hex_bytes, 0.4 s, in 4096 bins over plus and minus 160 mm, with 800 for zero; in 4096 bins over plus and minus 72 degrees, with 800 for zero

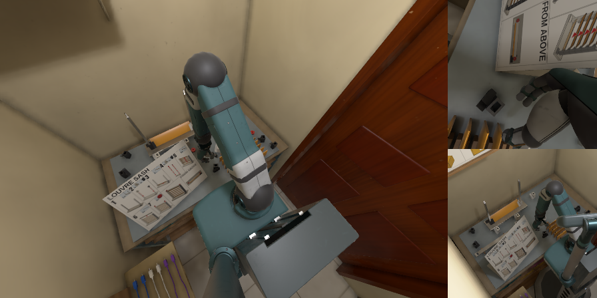R -72 790 407, 55 82 15, -82 57 -7, 51, tips 15 14 124, 24 80 126, 7 80 125. Base. Camera 1695, 0 86 51, 100 0 0

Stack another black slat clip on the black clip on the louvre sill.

84D8158457FE7F77FD78F800800800800800800800800800800800800
